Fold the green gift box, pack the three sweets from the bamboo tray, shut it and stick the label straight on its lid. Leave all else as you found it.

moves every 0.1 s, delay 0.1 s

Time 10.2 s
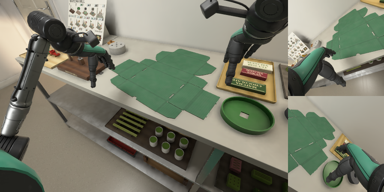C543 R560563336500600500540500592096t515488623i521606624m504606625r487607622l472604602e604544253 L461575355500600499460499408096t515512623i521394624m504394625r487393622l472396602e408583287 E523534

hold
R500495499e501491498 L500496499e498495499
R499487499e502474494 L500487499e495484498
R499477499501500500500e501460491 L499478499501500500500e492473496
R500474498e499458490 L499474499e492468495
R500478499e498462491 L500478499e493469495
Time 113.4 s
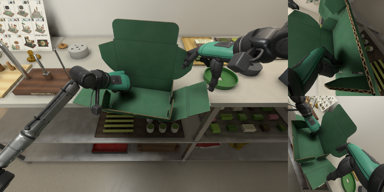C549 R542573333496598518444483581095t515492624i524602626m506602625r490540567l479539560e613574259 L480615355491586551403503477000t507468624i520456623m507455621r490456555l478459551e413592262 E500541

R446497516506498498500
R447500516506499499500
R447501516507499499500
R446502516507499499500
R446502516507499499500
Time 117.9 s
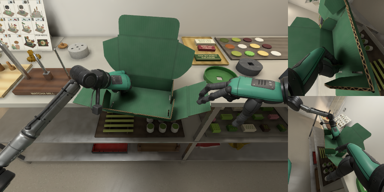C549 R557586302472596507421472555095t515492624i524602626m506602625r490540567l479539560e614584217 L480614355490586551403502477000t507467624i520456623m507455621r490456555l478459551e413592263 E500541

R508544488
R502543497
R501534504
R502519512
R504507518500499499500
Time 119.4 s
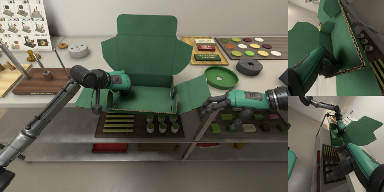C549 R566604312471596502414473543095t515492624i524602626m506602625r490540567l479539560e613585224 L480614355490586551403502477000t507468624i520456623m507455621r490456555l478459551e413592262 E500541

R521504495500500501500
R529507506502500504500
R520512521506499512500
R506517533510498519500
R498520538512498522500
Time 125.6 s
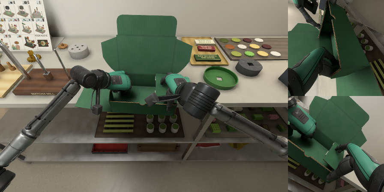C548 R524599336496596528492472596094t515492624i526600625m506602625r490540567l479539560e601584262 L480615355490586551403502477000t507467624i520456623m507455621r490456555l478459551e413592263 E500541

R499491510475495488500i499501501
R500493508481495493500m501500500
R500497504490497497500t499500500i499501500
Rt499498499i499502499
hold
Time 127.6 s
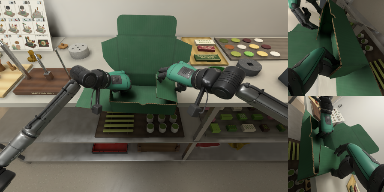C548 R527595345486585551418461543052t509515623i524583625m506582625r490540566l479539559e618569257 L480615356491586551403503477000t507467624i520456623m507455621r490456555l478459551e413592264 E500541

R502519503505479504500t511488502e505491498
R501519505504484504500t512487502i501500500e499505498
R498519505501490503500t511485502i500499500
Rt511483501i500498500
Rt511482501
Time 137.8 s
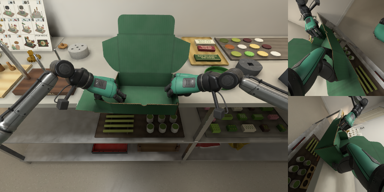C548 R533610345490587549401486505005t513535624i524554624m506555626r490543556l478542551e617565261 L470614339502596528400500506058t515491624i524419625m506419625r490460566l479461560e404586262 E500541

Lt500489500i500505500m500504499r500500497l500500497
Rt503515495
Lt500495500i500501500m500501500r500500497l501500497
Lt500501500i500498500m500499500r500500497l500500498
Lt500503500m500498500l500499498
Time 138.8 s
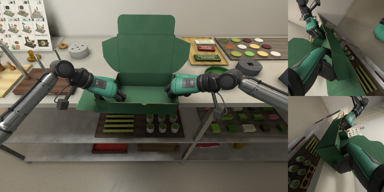C548 R533610346490586549401486505004t513535624i524553625m506555625r490544556l478542551e617566261 L471614339502596528400500506050t515485624i524420625m506420625r490459561l479460556e404586262 E500541

Lt500502500i500499500m500498500l501501503
Lt501502500r500500502
Lt501502500i500499500l500500501
Lt501502500
hold
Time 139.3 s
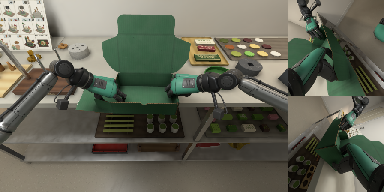C548 R533610346490586549401486505004t513535624i524553625m506555625r490544556l478542551e617566261 L471614339502596528400500506055t515488624i524419625m506418625r491460566l479461560e404586262 E500541

L501490501
R501517500 L500474499
L499463498
R501516500 L498462497t500499500
L490469493499499500500
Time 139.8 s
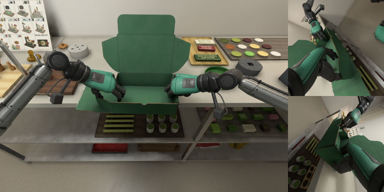C548 R533610345490587549401486505004t513535623i524553625m506555625r490544556l478542551e617566261 L470604338502596528400500506056t515489624i524419625m506418625r491460566l478461560e403584263 E500541

L479480489498499499500
L471491485498498498500
L467497484498498498500
L466500483498497498500
L466501484497497497500
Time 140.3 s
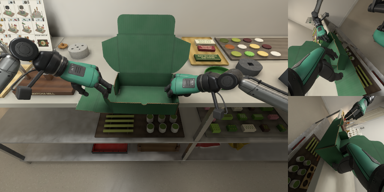C548 R533610345490587549401486505004t513535623i524554625m506555625r490544556l478542551e617566261 L457594329503596526400503502055t515488624i524419625m506418625r491460566l478461560e392578253 E500541

L476510490
L491521499
L501528505
L504529507
L505521515498500500500
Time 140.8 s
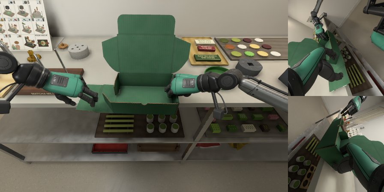C548 R533610345490587549401486505004t513535623i524554625m506555625r490544556l478542551e616566261 L450603326505597524400505500055t515488624i524419625m506418625r491460566l478461560e390579246 E500541

L507509527497500500500
L513501533496500500500
L521500531495500500500
L527500524494500500500
L531500517493500500500
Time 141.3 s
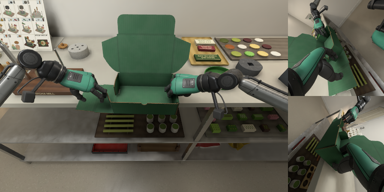C548 R533610345490587549401486505004t513535623i524554625m506555625r490544556l478542551e617566261 L455606337505598519400505500055t515488624i524419625m506418625r491460566l478461560e398582259 E500541

L533501509492500500500
L534501501490500500500m500500501
L531501492492500500500
L528501485495500500500
L519501487i500499500
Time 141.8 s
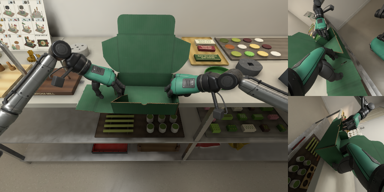C549 R533610345490587549401486505004t513535623i524554625m506555625r490544556l478542551e616566261 L473606337505600503400505500055t515488624i524419625m506418626r491460566l478461560e409584270 E500541

hold
L491501508501500500500
L476501519503500500500
L464501518507500500500
L458501509510500500500
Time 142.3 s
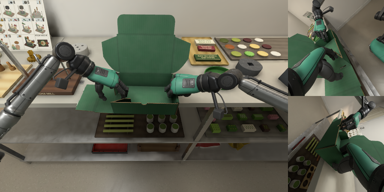C548 R533610345490587549401486505004t513535623i524554625m506555626r490544556l478542551e616566261 L470606339505600506400505500055t515488624i524418625m506418626r491460566l478461560e406583269 E500541

L460500502509498500500
L466499501505495500500
L470498502502493499500
L471498502501493499500
L480499502501495499500
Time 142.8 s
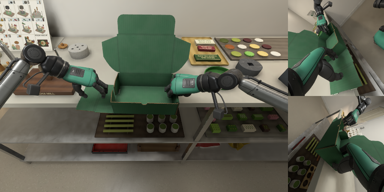C548 R533610345490587549401486505004t513535623i524554625m506555626r490544556l478542551e617566261 L453605340505598517400506494055t515488624i524418625m506418626r491460566l478461560e398581260 E500541

L492500502
hold
L501501502499500501500
hold
L500501502
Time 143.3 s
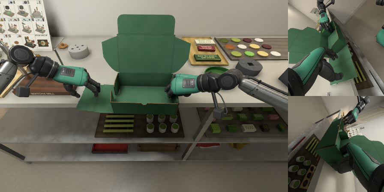C548 R533610345490587549401486505004t513535623i524554625m506555626r490544556l478542551e616566261 L447605340505598518401507490055t515488624i524418625m506418626r491460566l478461560e395580257 E500541

hold
L510502502499502500500
L523504502499506501500
L531506503498507501500
L533505505498506501500
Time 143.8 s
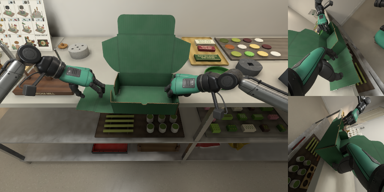C548 R533610345490587549401486505004t513535623i524554625m506555626r490544556l478542551e617566261 L454605340505598517400506495055t515488624i524418625m506418626r491460566l478461560e397581259 E500541

L532503505496504501500
L532502505493502500500
L532501500491501500500m500500499
L531501494491501499500
L526501485493500500500
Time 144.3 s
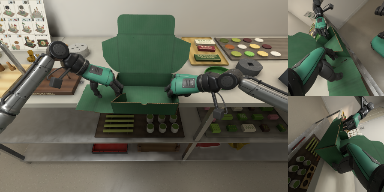C548 R533610345490587549401486505004t513535623i524554625m506555625r490544556l478542551e617566261 L470606340505600506400505500055t515488624i524418625m506418625r491460566l478461560e407583269 E500541

L521501480
L514501483499500500500
hold
hold
hold
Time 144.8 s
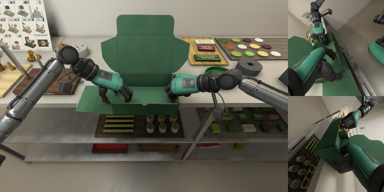C548 R533610345490587549401486505004t512535623i524553625m506555626r490544556l478542551e617566261 L478606332505600502400505499055t515488624i523419625m506418625r491460566l478461560e409585269 E500541

L490501512501500500500
L476501526503500500500i501499500
L463501526507500500500
L455501514511500500500
L457500504510497500500
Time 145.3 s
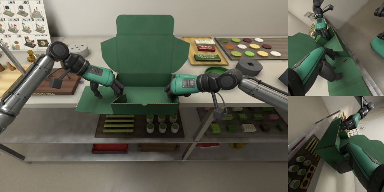C549 R533610345490587549401486505004t512535623i524553625m506555626r490544556l478542551e616566261 L467606340505599509400505500055t515488624i524418625m506418625r491460566l478461560e407583269 E500541

L464498501505495500500i499500500
L470498501502493499500
L472498502501493499500
L480498501501495500500
L491499502500498500500
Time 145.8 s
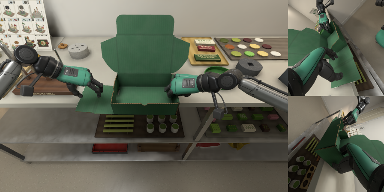C548 R533610345490587549401486505004t512535623i524553625m506555626r490544556l478542551e617566261 L448605340505598518401507490056t515488624i523418625m506418625r491460566l478461560e396581257 E500541

hold
hold
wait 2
R502513500t503510498i499497499m500494498
R502510500t501502500i500499500m500499500r500500501
R501507500t500499500i500501500m500501500r500501500
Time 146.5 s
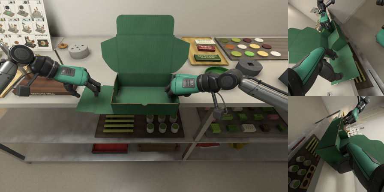C548 R533610345490587549401486505004t512535624i524554625m506555626r490544556l478542551e617566261 L448605340505598518401507489056t515488624i523418625m506418625r491460566l478461560e396580257 E500541

R501503500t500499500i500501500r500501500
R501500500t500498499i500502499m500502499r500499500
R501497500t500498500i500503500m500502500r500499500 L499501499500499499500
R501493500t501493500i500509500m500510499r500499502l500499501 L491501494502496494500
R501487500499500500500t502488501i500514501m500515500r500498506l501497503 L483502490505493489500
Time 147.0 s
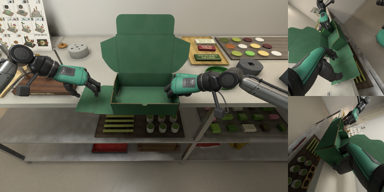C549 R533609344491588547401486506011t512531624i524557625m506558626r490543556l478542551e617565260 L447605340506598518401508488056t515488624i523418625m506418625r491460566l478461560e394581254 E500541

R499476500495500496500t502484501i500517501m500517500r500499504l501498506 L478503487506492486500
R497467501490499493500t502482500i500519500m500517500r500498506l501498505 L478503487506492486500
R494466504488498491500t501482500i500519500m500517500r500499505l500500502 L478504488506492486500
R490472505487499492500t501482500i500518500m500517500r500498503l500500502 L479505488506491486500
R483480505486501495500t501485501i500518500m500517500r500500502e478490531 L481506488505491486500
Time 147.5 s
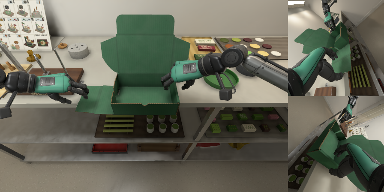C549 R533597345497593537400495505057t515510624i524582625m506582626r490541563l479539556e614561267 L438606335525592530408532477056t515488624i523418625m506418625r491460566l478461560e391584238 E500541

R477487504485502499500t500484499i500514500m500517500 L482508488505492486500
R472492505485503501500i500510499m500513499r500500501l500500502 L485510489503492485500
R470498505485503501500t500494498i500506498 L488511491501492485500e515514479
R472506505486503501500i500504499 L490512492500492484500e515513483
R477515504488503501500m500501500l501500501 L491514492499492484500
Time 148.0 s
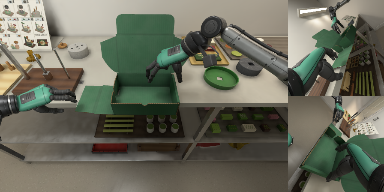C549 R521591347501599511400500509096t515489623i524603625m506605625r490540566l478539559e600558282 L430609329542581541425557467056t515488624i523418625m506418625r491460566l478461560e397592222 E500541

R486528503 L493515492499493484500
R493539501 L494515493499493484500
R498545500500500501500 L495515492499493484500
R500544500 L495516492499493484500
R501534500 L494516493499492484500
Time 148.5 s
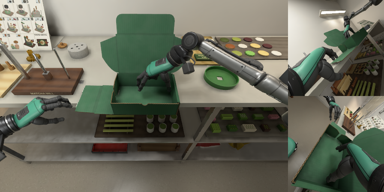C549 R513606347500600499401500512096t515488623i524606624m506606625r490540566l479539560e592565285 L427616325558566547450575457056t515488624i523418625m506418625r491460566l478461560e407599216 E500541

R500524500e499505497 L495515493499493486500
R500514500e499502499 L497509495499496491500
R501514499 L499504498
R501516500
R501518500
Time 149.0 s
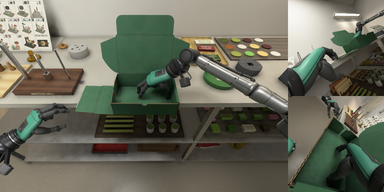C548 R513616348498600501401498512096t515487622i524606624m507605624r490540566l479539560e591568285 L425621323566554552470582452056t515488624i523418625m506418625r491460566l478461560e415603214 E500541

Rm499502502
Rt500503501m498503502
R503518499498500497500m498504502
Rt501504501m498504502
R502519500t501504501m498504502
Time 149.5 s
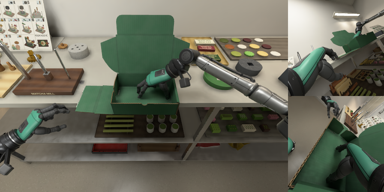C548 R513615349497600502401497512096t515486622i524606624m507605625r490540566l479539560e591568284 L425621323566555552470582452056t515488624i523418625m506418625r491460566l478461560e415603214 E500541

Rm498505502
Rt501504501m498505502
Rt501504501
Rt501504501
Rt501505501m498505501 L499506505
L500517508
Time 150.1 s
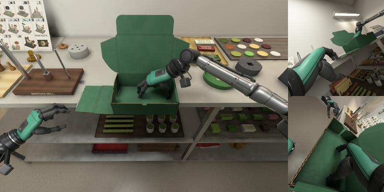C548 R513615349497600502401497512096t515487622i524606624m507605625r490540566l479539560e591569285 L425622324566555552470582452056t515488624i523418625m506418625r491460566l478461560e414603215 E500541

Rm497506501 L502526510
L507527511
L513521511
L521512510
L523498509e506502496
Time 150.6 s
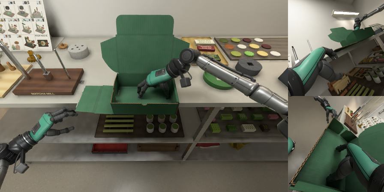C548 R513615349497600502401497512096t515488623i524606624m507606626r490540566l479539560e591568285 L429632327566554552470582452056t515488624i523418625m506418625r491460566l478461560e418605220 E500541

L515477506e498498490
L507463504501502503500e490494490
Rm496506500 L504460505504505511500e481491496
L506463509506509517500
L508468513506511520500i501500500
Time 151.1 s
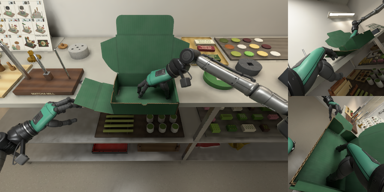C548 R513615349497600502401497512096t515488623i524606624m506606626r490540566l479539560e591568285 L436615329561561551455579459055t515488624i523418625m506418625r491460566l478461560e412602218 E500541

L510471516505511520500
L512473518505511520500
L515474519505512520500
L517476519505512520500m500499501
L520477519504512519500
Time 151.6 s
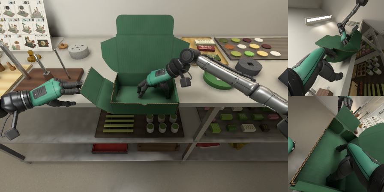C548 R513615349497600502401497512096t515488623i524606624m507606625r490540566l479539560e591568285 L443601337546576546422559480055t515488624i524418625m506419625r491460566l478461560e399594232 E500541

L524477520504513519500
L529479520503512516500
Rm496506500 L535483517502509511500
L537488512502505506500
L531496505504502503500
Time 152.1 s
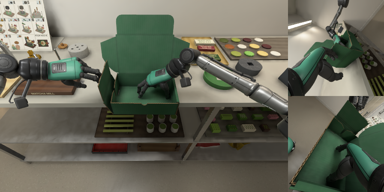C548 R513615349497600502401497512096t515488623i524606624m506606625r490540566l479539560e591568285 L457591344534583543408539498055t515488624i524418625m506419626r491460566l478461560e396587249 E500541

R500519500 L525502501504500501500
L522506500
Rm498500501 L522507501501499501500
Rm499498502 L521510503500500504500i500498500
L518511504499499503500i500496500
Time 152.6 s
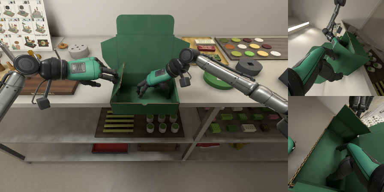C548 R513615349498600502401498512096t515487622i524606624m504611624r490540566l479539560e591568285 L471592343530583547406535500053t515488624i523423625m506418626r491460566l478461560e400589253 E500541

Rm500496502 L512511505499498495500i500494501
Rm500495502 L507512505500496487500i500493501
L503513505500496483500i501493501
Rm500494503 L502512505500496485500i501495500
Rm501493503 L503511505499496490500
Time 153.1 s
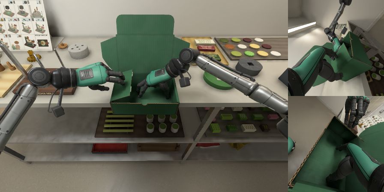C548 R513615349498600502401498512096t516487622i524606624m505611624r490540566l479539560e591568285 L475597344543576549415552495056t515488624i523416626m506418626r491460566l478461560e405595248 E500541

Rt500505501m501492503 L505510505498498498500
Rm501491503 L506509505497500507500i501500500
Rm501490503 L506507504497501511500i501501500
Rt499505501m501489503 L503504503499500508500i501502500
hold
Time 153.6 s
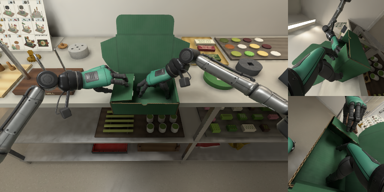C548 R513615349498600502401498512096t516487622i524606624m506611625r490540566l479539560e591568285 L478600345537580547412546492057t515488624i524415626m506418626r491460566l478461560e406594250 E500541

Rm501488503 Li500503499
Rm501487503
Rt498506501m501486503 L500502503i500504500
Li500504500
Rm501485503
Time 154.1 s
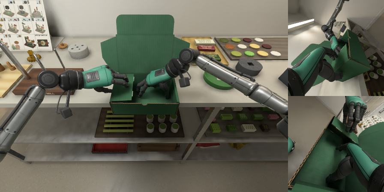C548 R513615349498600502401498513096t516486622i524606624m506610625r490540566l479539560e591568285 L478600345536580548411545492056t515488624i524417625m506418626r491460566l478461560e405594250 E500541

Rm501484503 Li500504500
hold
Rt498506501m501483503
hold
Rt497506501m502482503 Li499503500
Rm502481503
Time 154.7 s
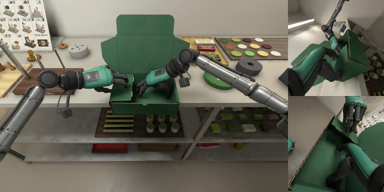C548 R513615349498600502401498513096t516486622i524606624m506609624r490540566l479539560e591568285 L478600345537580548411545492055t515488624i524419625m506418626r491460566l478461560e406594250 E500541

L500504502499500503500t500496500i500505500m500505499
Rt497507501m502481503 L501510503497500512500t500495500i500505500
Rm502480503 L501515503497500521500m500505500
L502516503497499525500t500501500i500500501m500505500
Rm502479503 L502516503498498523500i500499500
